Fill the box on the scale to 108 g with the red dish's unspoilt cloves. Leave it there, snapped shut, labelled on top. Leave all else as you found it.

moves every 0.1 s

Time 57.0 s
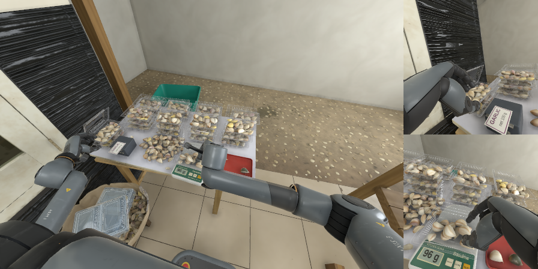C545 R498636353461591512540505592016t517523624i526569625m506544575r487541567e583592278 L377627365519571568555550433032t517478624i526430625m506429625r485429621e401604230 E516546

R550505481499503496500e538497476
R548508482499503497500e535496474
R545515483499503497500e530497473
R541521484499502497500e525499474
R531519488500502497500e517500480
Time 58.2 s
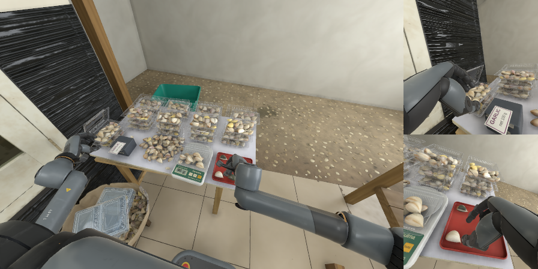C545 R526646342468594513545503589016t517523624i526569625m506544575r487541567e604591260 L377627365519571568555550433032t517478624i526430625m506429625r485429621e401604230 E516546

R492508503498498502500
R485516505497497503500
R486520505498498503500
R489521503499498502500
R494518501e494505502
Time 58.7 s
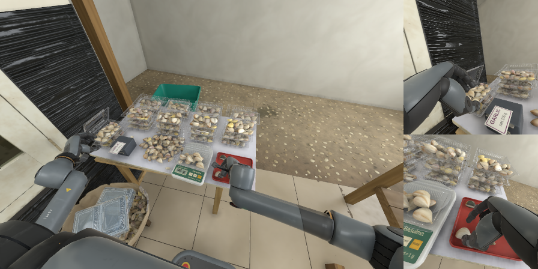C545 R520655344464593509542507591016t517523624i526569625m506544575r487541567e599595262 L377627365519571568555550433032t517478624i526430625m506429625r485429621e401604230 E516546

R498515500
R500509500
hold
R501503499499500500500i500501500
Rt500503500i500498500
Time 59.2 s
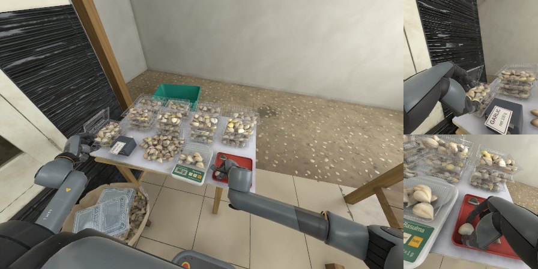C545 R520658344463593509541507591016t517524624i525569625m506544575r487541567e598595262 L377627365519571568555550433032t517478624i526430625m506429625r485429621e401604230 E516546

Rt500505500i500495500
hold
Rt500505500i500495500
R500503499t499505500i499494500
Rt500503499i500496499
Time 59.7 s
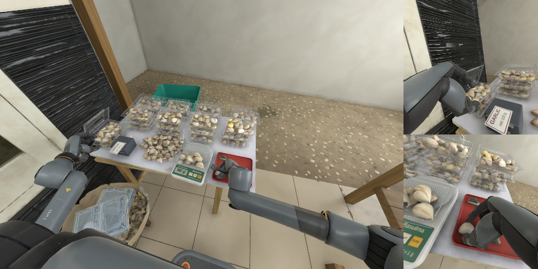C545 R520658344463593509541507591011t517527624i525565626m506544575r487541567e598595262 L377627365519571568555550433032t517478624i526430625m506429625r485429621e401604230 E516546

Rt500507498i499492497m500500498r500500498
Rt501512496i499488495m500500497r500500497
Rt501513497i499488496
Rt501513497m500500497r500500497
Rm500500497r500500497
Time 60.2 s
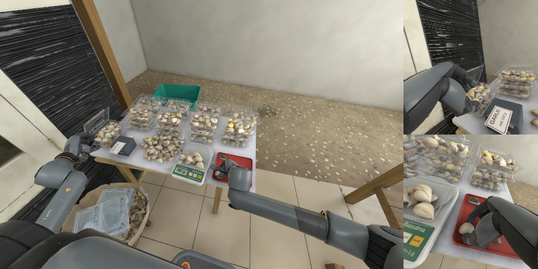C545 R519658344463593509541508591009t517528623i525563624m506544572r487541564e598595262 L377627365519571568555550433032t517478624i526430625m506429625r485429621e401604230 E516546

Rm500500497
Rm500500497r500500497
R501501500
R501493500i499488496m500500497r500500497
R501483500500501500500
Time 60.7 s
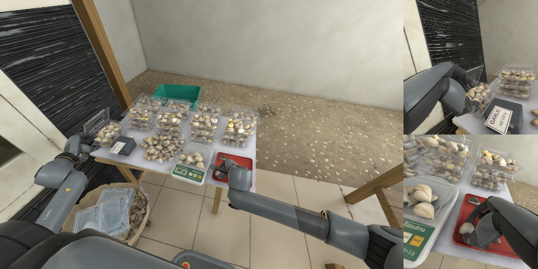C545 R520657344463593508541508591009t516529623i525564625m506544568r487541559e598595262 L377627365519571568555550433032t517478624i526430625m506429625r485429621e401604230 E516546

R498469502499503501500t502508498i499492498m500500497r500501498
R493462503497505502500t503505499i500495499m500500497e500488512
R486459507494508503500i499494499m500500499r500502499e493488520
R480462511493510504500r500501500e483493525
R470473516492511504500t502506499i499492498e470498530
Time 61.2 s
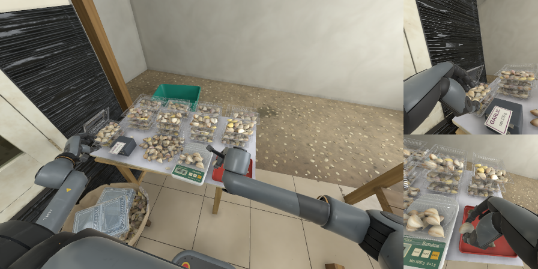C545 R514638347460591506551517584009t517528623i525564625m506544565r486542557e595591270 L377627365519571568555550433032t517478624i526430625m506429625r485429621e401604230 E516546

R462486520492512504500t501505499i499494498r500500501e458500532
R457495523492511504500i499493498e452500530
R457499523493511504500t502508498e450499526
R457501523493511504500t502509498i499491497m500500499r500500499e449496522
R460503521494510504500t502510498i499490497e450493518
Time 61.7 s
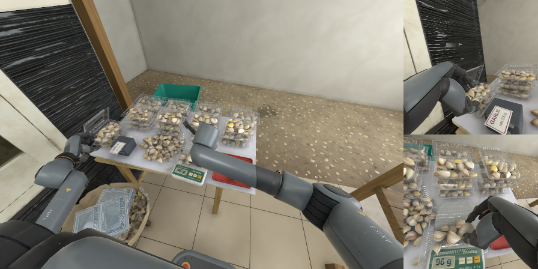C545 R492635359454589501565533568009t517528623i525564625m506544565r487542558e570590285 L377627365518571568555550433032t517478624i526430625m506429625r485429621e401604230 E516546

R471509515496507503500t502511497i499489496
R484516508498504501500t503513497i499488496m500501499
R494519504499502501500
R499516502t502510498i499491497
R501510500t501503499i500497499m500499500
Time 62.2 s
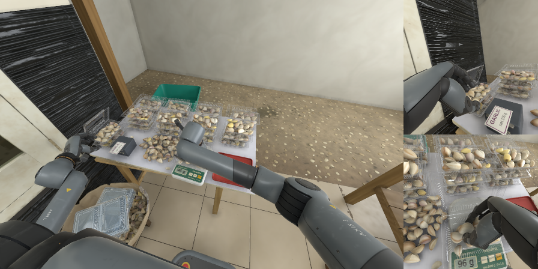C545 R482642363451587500569538561009t516528623i525563625m506545563r486542557e557590287 L377627365519571568555550433032t517478624i526430625m506429625r485429621e401604230 E516546

Rt500499500i500501500
Rt500498500i500501500
Rt500498500i500502500
Rt500498500i500502500
Rt500497500i500503500
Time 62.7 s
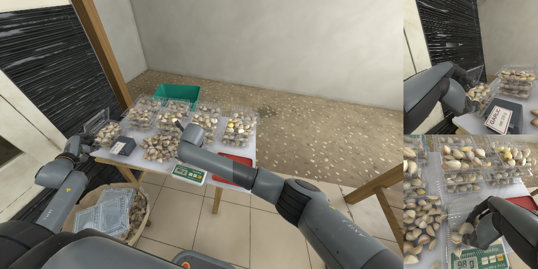C545 R483643363451587501569538561013t516526623i525566625m506544563r486542557e557590287 L377627365519571568555550433032t517478624i526430625m506429625r485429621e401604230 E516546

Rt500498500m500500502r500499501
Rm500499505r500499504
Ri500501500m500500506r500499505
Rm500500506r500499506
Rm500500506r500499505
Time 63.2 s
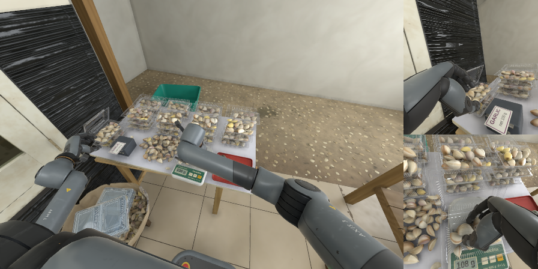C545 R483643363451587501569538561016t516524623i525569625m506544569r487541562e557590287 L377627365519571568555550433032t517478624i526430625m506429625r485429621e401604230 E516546

Rm500500505r500499504
Rt501500500r500500503
hold
R500498500m500500501
R500487500 L501503499502502502500
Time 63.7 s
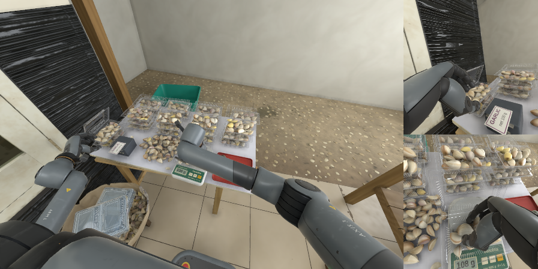C545 R483643363451587501569538561016t517524623i526569625m506544574r487540567e557590287 L377627365519571568555550433032t517478624i526430625m506429625r485429621e401604230 E516546

R501474502500500499500t500502500i500497500 L503506497503504505500
R505464508500498498500 L505510495505507508500
R509459516499497497500t500507499i499493499m500500498r500500498e502477514 L507514494507509511500
R514457523498495497500t500504500i500496500m500501500r500499500e501472516 L508516494508510512500
R517459528498494496500t500503500i500496500m500500501e497469516 L508515494508511512500
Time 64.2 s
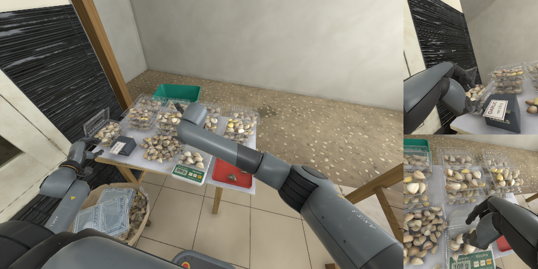C545 R487624370455589498568536564008t517529623i525563624m506544574r487540566e558581292 L380632363517566573536565433032t517478624i526430625m506429625r485429621e404606229 E516546

R518466534498495496500t500502501i500497501m500500501r500500501 L507515494508511512500
R516474539499496497500t500503500i500495500 L507515494509511512500
R513488541t500504500i500495500 L507515494508511512500
R511501541t500505500i500495500e465470508 L507515494508510512500
R509514531e465475504 L507515495508510511500
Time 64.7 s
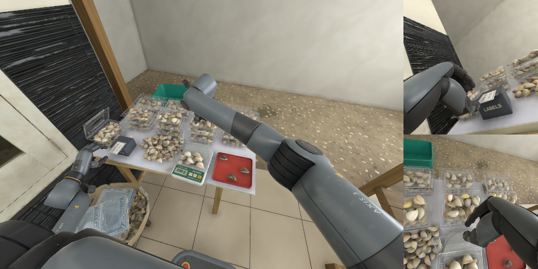C545 R494614388459591493565535567002t517532623i524558625m506544575r487540567e546564298 L384640360518559579509579439032t517478624i526430625m506429625r485429621e405607231 E516546

R506522519t500504500e465486499 L508515497508510511500
R503528508t500502499i500496498e472498496 L508511505506508509500
R500528502t500502500i500499500e480505496 L507508513504506506500
R498520495e509510502 L506504516
R497508489e534508507 L505501515500501501500t500499500i500501500
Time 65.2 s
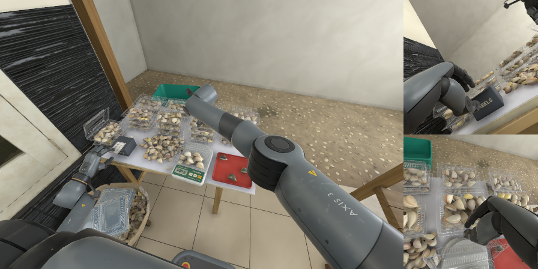C545 R496626395459591493565534567000t517536623i524554625m506544575r487540567e537563297 L388646363520553583487585449032t517478624i526430625m506429625r485429621e405609239 E516546

R497501482e542504506 L503499510t500494500i500505500m500505500r500505500
R496499477
R493496474503500501500 L500499500t500495500i500505500m500505500r500505500
R492494470507501502500 L500500500t500496500i500505500m500505500r500505500
R492495467510502503500 Lt500496500i500505500m500505500r500505500
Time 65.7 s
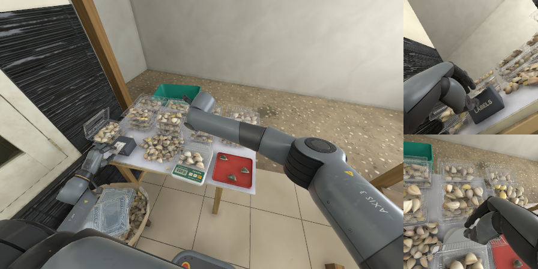C545 R493625382458591499566531568000t517537624i524555625m506544575r487540567e560566298 L389646366520553582487585449020t517471624i525436625m506435625r486435621e405610241 E516546

R492499465513501505500e538512491 Lt500495500i499505500m500505500r500505500
R492505465514501506500e533516488 Lt500495500i499505500m500505500r500505500
R491511465514501506500e526519487 Lt500495500i499505500m500505500r500505500
R491517469513500505500 Lt500495500i499506500m500505500r500505500
R492521474510499504500 Lt500495500i499506500m500505500r500505500
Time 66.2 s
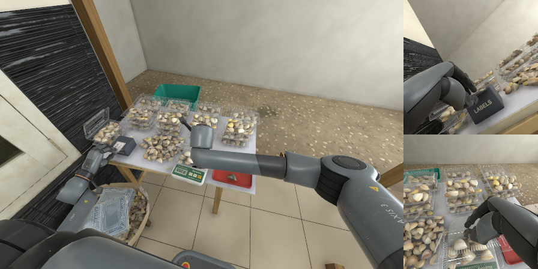C545 R489629364450584523566519573000t517537624i524555625m506544575r487540567e576575292 L389646366520553582487585449005t517464624i524443625m506443625r486442621e405610241 E516546

R494522480505500502500 Lt500495500i499505500m500505500r500505500
R496521486502500501500 Lt500495500m500505500r500505500
R498517493 Lt500496498i500503498m500501499r501507500
R499514497e499503498 Lt501492496i500506497m500501498
R500511499 L499495497t501487495i499508497m500503498
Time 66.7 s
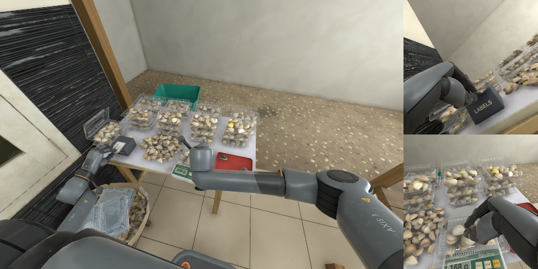C545 R487638358448581527565517574000t517537624i524555625m506544575r487540567e576581288 L389646366520553582487585449000t517461624i524447625m506446625r487450621e405610241 E516546

R500511500 L497487490m500503498
R501514499 L499480485500501500500i499508497
R500517499t497500500 L504478486500504500500i499509496m500504498
R500516499i500501500 L513481493499509500500
R500516499t496501500 L524487501499515501500i499508497
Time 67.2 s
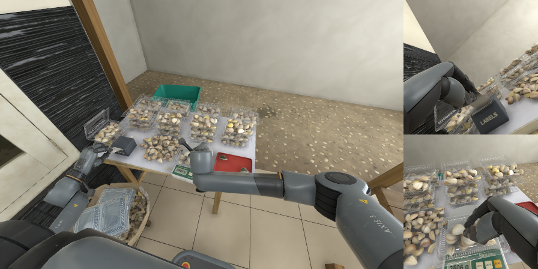C545 R486640359447580528565516575000t519537624i524554625m506544575r487540567e576583289 L389637361523553581485585449000t516459623i524448625m506446624r487452621e400605235 E516546

Ri500502500 L531492507499519501500
L533493509499520501500
R500511500t495500500 L533493509499519501500
R501504500t494500500i500501500 L532494509499519501500
R501494500e501493504 L532494509499519501500
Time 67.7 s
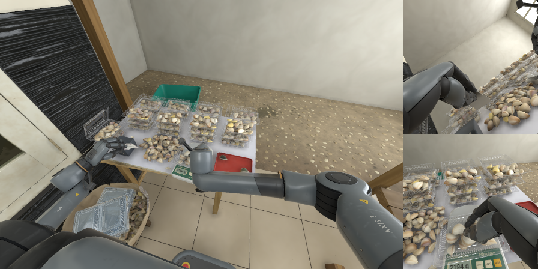C545 R487639358447580527565517574000t519538624i524556625m506544575r487540567e576583288 L410631363551555566465583458000t516459623i524448625m506447624r487452621e391598244 E516546

R501483500 L532492508499519502500
R507480500 L533491507499519502500
R518487499t502499500i500499500 L533491506499519501500
R527493500t503500500 L533492507499519501500
R528496500e523492492 L533492508499519501500
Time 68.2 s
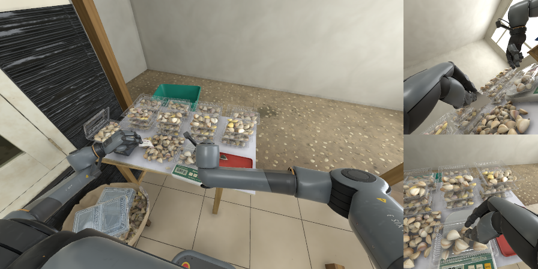C545 R494632357448581527565517574000t515537624i524556625m506544575r487540567e583579287 L428627366569557543450582472000t516459623i524448625m506447624r487452621e387593260 E516546

R524496500 L534492508500519501500
R517497499t501500500 L534492507500518502500
R510498499 L529493506499516501500
L522495504499512501500t503489497i499509497
L514497503500507501500
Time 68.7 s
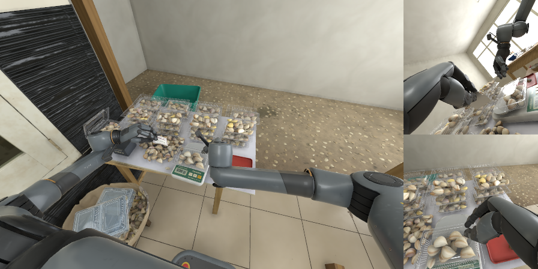C545 R502631357448581527565517574000t517538624i524555625m506544575r487540567e590577284 L445624369578559519442581488000t517459623i524448625m506447624r487452621e390591278 E516546

L507498502500504500500
L504499501
hold
hold
L501500499500501500500
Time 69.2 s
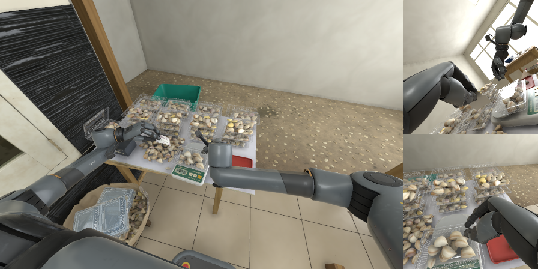C545 R501631357448581527565517574000t517538624i524555625m506544575r487540567e590577284 L447623369579559516442581490000t517459623i524448625m506446624r487452621e391591280 E516546

L508500498500504501500
L518501496500507501500
L531502494499511501500
L540503492499514501500
L544503491500516501500
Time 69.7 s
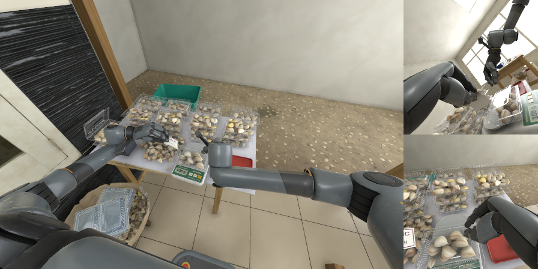C545 R501631357448581527565517574000t517538624i524555625m506544575r487540567e590577284 L460624366580560503440580499000t517459623i524448625m506446624r487452621e395591286 E516546

L544503490499516501500
L543505491499516501500
L538508492500515501500
L523513495500510501500
L507519498
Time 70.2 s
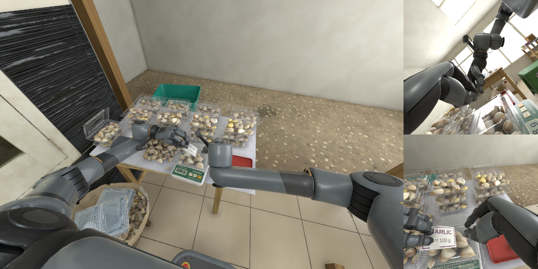C545 R501631357448581527565517574000t517538624i524555625m506544575r487540567e589577284 L480629361576562481440579515000t517459623i524448625m506446624r487452621e407594298 E516546

L498519500500501500500
R500500500 L496515501
L497509501
hold
hold
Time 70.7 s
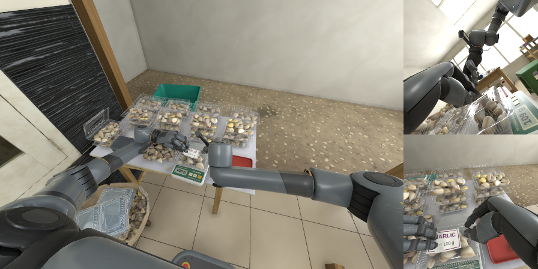C545 R502631357448581527565517574000t517538624i524555625m506544575r487540567e590577284 L479635361576562480440579516000t517459623i524448625m506446624r487452621e411596300 E516546

hold
R491503506
R483507513
R480509515e477503511 L500500500
R482510514 Lt503489496i499510496m500503499
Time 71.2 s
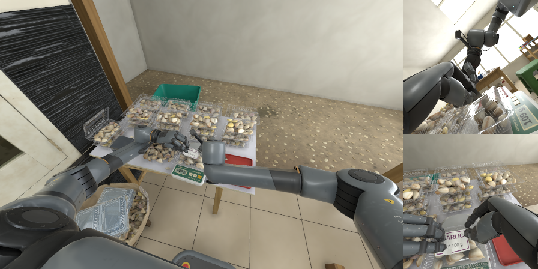C545 R496634361448581527565517574000t517538624i524555625m506544575r487540567e583578287 L479635361576562480440579516000t517459623i524448625m506446624r487452621e410596300 E516546

R489511509
R496513503
R500513500
R500511499 Lt502492497i499507497m500502499
R500508499 L501499500t501497499i500502499m500501500
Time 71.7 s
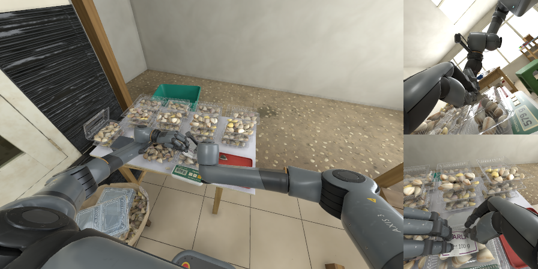C545 R492639364448581527565517574000t518537624i524555625m506544575r487540567e578581288 L479635361576562481440579516000t517459623i524448625m506447624r487452621e410596300 E516546

L502499500t500501500i500499500m500499500r500499500
Rt498499500 L502499500i500498500m500498500r500498500
Rt497499500 L501499500t500502500i500498500m500497500r500497500
Lt501503500i500498500m500497500r500497500
Rt496499500 L499500501t501506500i501493500m500494500r499493500
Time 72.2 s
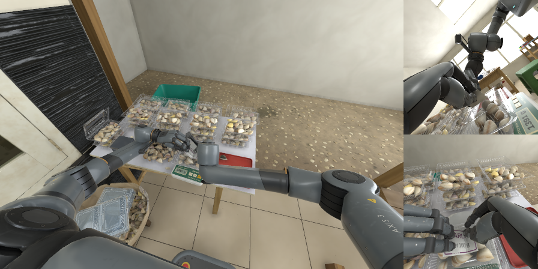C545 R492639364448581527565517574000t519538624i524555625m506544575r487540567e578581288 L480634361576562481440579516000t516461623i524446625m506444625r487450621e410596300 E516546

L497500502t501512500i501490500m500491500r499488500
L497500502t501512500m500493500r499490500
Rt495499500 L496500502t501509499r499491500
L495500502t501505499
L494499502
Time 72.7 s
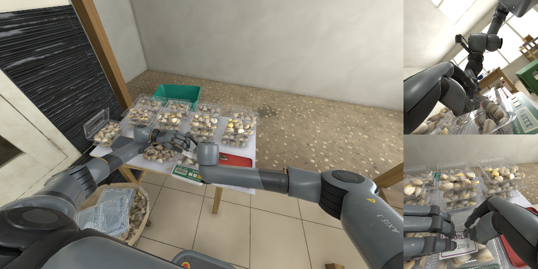C545 R492639364447581527564517574000t519537624i524555625m506544575r487540567e578581288 L479634361576562480440579516023t517475623i525436625m506435624r486437621e410595300 E516546

L493499503t500499500
Rt494501499 L492499503t500498500
L492499503t500497500
L491498504t500497500
Rt494502499 L491498504t500496500
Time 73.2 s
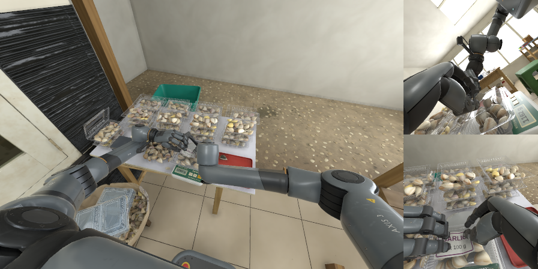C545 R492639364447581527564517574000t518535624i524555625m506544575r487540567e578581288 L476634362576562480441579516023t517475623i525436625m506435624r486435621e410595300 E516546

Rt494503499 L493499503
Rt494504499 Lt500497500
Rt494505499 Lt500497499
Rt494505498
Rt494506498
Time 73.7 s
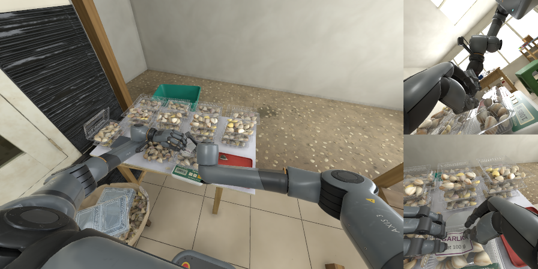C545 R492639364447580527564517574000t518535624i524555625m506544575r487540567e578581288 L475634362576562480441579516019t517471623i525436625m506435624r486435621e410595301 E516546

Lt501499500
R504507500t493506498
R504509500t494506498 L499500501
R504510501 Lt500501500
R504511501
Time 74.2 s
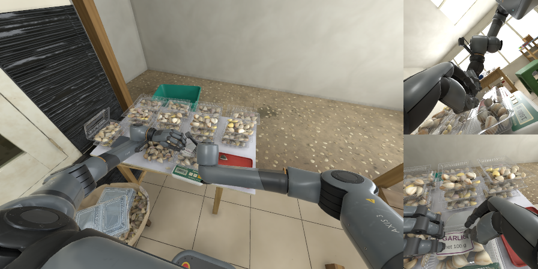C545 R492639364447580527564517575000t517537624i524555625m506544575r487540567e578581288 L474634363576562481440579516018t517470623i525436625m506435624r486435621e410594301 E516546

R504512501t494506498
L499501502
L498501502
L498501502
L498501503
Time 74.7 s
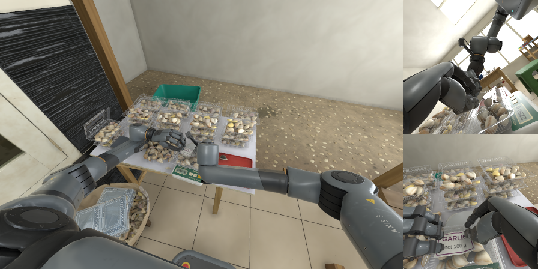C545 R492639364447580527564518575000t517537624i524555625m506544575r487540567e578581288 L473634363576562481440579516019t517471623i525436625m506435624r486435621e410594301 E516546

L497501503
L497502502
L497502502
L498501502
Rt494506497
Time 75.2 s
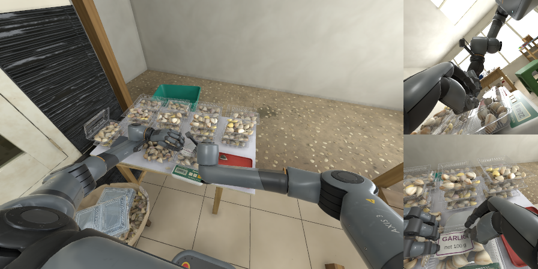C545 R492639364447580527564518575000t517537624i524555625m506544575r487540567e578581288 L472634363576562481440579516019t517471623i525436625m506435624r486435621e410594301 E516546

L500501502
hold
Rt494506498
hold
hold
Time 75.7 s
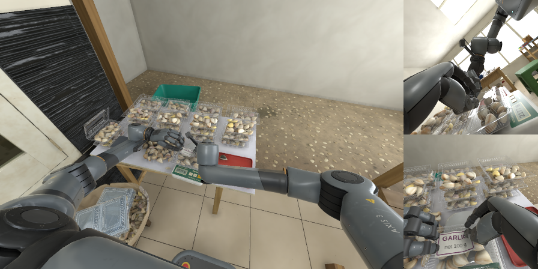C545 R492639364447580527564517575000t517537623i524555625m506544575r487540567e578581288 L471634363576562481440579516019t517471623i525436625m506435624r486435621e410594302 E516546

L501502503
L501503503
hold
hold
L500501502
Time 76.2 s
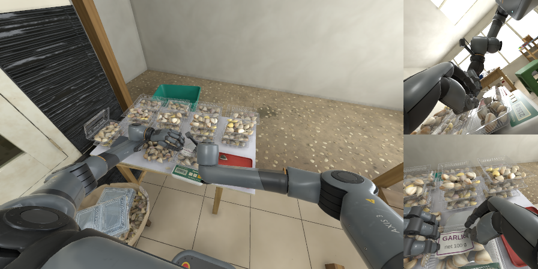C545 R492639364447580527564517575000t517538623i524555625m506544575r487540567e578581288 L472634364576562481440579516019t517471623i525436625m506435624r486435621e410594302 E516546

Rt493505499
L497501503
L493500504
L488500505
Rt493504498 L483499505t500502500i500497499m500498500r500497500
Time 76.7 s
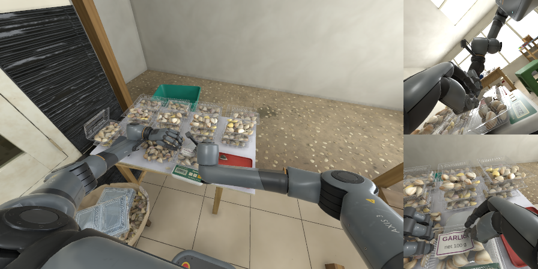C545 R492639364447580527564517575000t517538624i524555625m506544575r487540567e578581288 L469634364576562481440579516019t517471623i525436625m506435624r486435621e410593303 E516546

R504506500 L477498499t500503500m500497500
R504499500e502494502 L471497492i500498500
R503491501 L464496487t500505500i500495500m500495500r500495500
R500484500t497501499 L460494484t500503500i500497500m500497500r500498500
R490485497t503497501 L460493483t500507500i501493500m500493500r499493500
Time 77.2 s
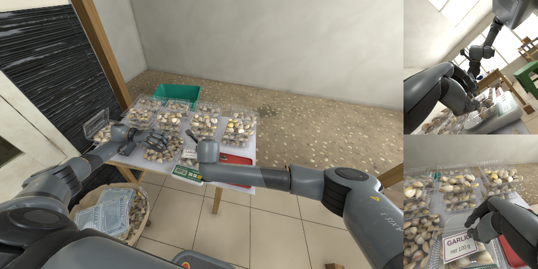C545 R493637364448581527565517574000t510542622i524555625m506544575r487540567e579579288 L453632360576562481440579516028t517475623i526431624m506431624r485431621e401590296 E516546

R481495495t506496501 L462494484t500502500i500498500m500498500r500498500
R479503495 L472496489t500505500i500495500m500495500r500495500
R483508497e485503504 L483498493
R491511498e491502502 L493499497
R498512499
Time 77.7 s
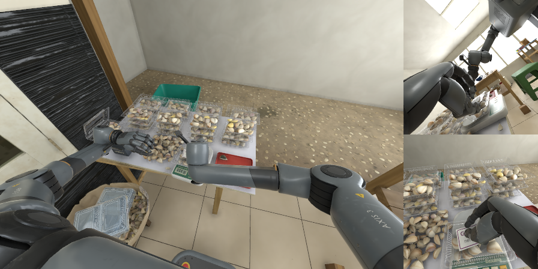C545 R484637362448581527565517574000t516538623i524555625m506544575r487540567e572580290 L438629354576562481440579516041t517481623i526425624m506424625r485425621e396587292 E516546

R500512499
R500511500
R500509500 L500500500
Rt499499501
hold
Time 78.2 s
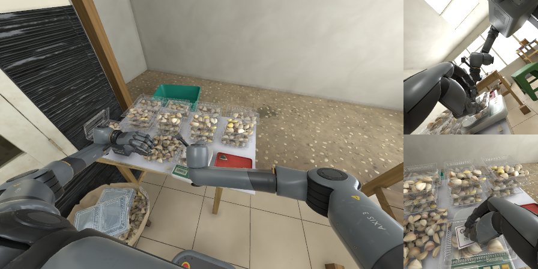C545 R483640362448581527565517574000t518538623i524555625m506544575r487540567e571582290 L438629354576562481440579516041t517482623i526424624m506424625r485424621e396587293 E516546

hold
hold
R500507500t497498500
R500503500
R500497500t496498500i500501500
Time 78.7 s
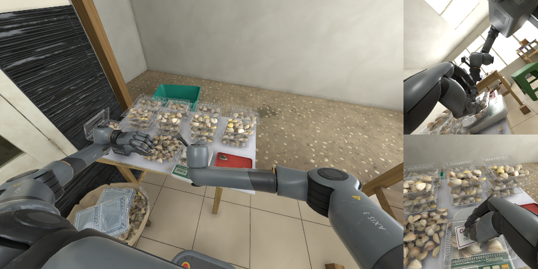C545 R484639362448581527565517574000t519538624i524555625m506544575r487540567e572582290 L438629354576562481440579516041t517482623i526424624m506424625r485424621e396587293 E516546

R500489500
R499484501
R490489502t501500500e492493506
R480498502
R483507502
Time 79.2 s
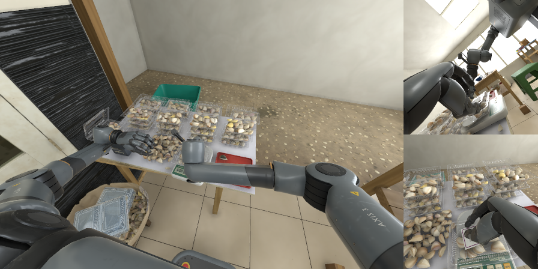C545 R479635362448581527565517574000t516537624i524556625m506544575r487540567e568579292 L438629354576562480440579516041t517482623i526424624m506424625r485424621e395587292 E516546

R493513501
R500514500i500499500
R501513500
R500509499
Rt500502500
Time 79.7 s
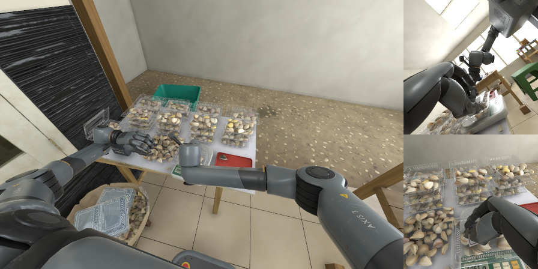C545 R477639363448581527565517574000t518536624i524555625m506544575r487540567e565582292 L438629354576562481440579516041t517482623i526424624m506424625r485424621e395587293 E516546

hold
Rt499502500
Ri500501500
Rt498502499
Ri500502501
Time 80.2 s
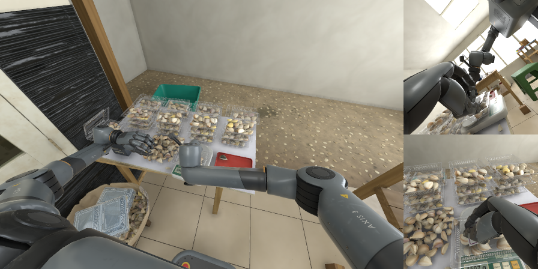C545 R477639363448581527565517575000t518537624i524555624m506544575r487540567e566582291 L438629354576562481440579516041t517482623i526424624m506424625r485424621e396587293 E516546

Rt497502499
hold
hold
L499501501
Rt496502499
